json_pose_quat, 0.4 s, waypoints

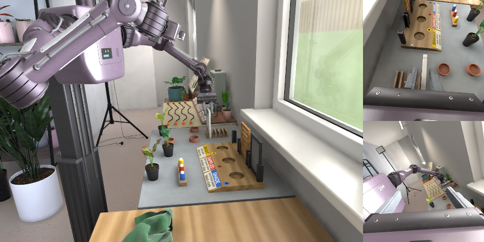R 404 -103 562, -21 97 -7, 91 17 -38, 110. L 437 431 141, 23 -63 -74, -94 -34 0, 27. Base. Camera 700 -906 522, -29 91 -30, 96 29 -5
{"right": {"position": [0.404, -0.103, 0.562], "rotation": [0.603, -0.560, -0.471, -0.317], "gripper": 0.110}, "left": {"position": [0.437, 0.431, 0.141], "rotation": [0.205, 0.764, -0.538, 0.293], "gripper": 0.027}, "base": [0.000, 0.000, 0.000]}

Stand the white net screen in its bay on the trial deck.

{"right": {"rotation": [0.604, -0.559, -0.471, -0.317]}, "left": {"gripper": 0.008}}
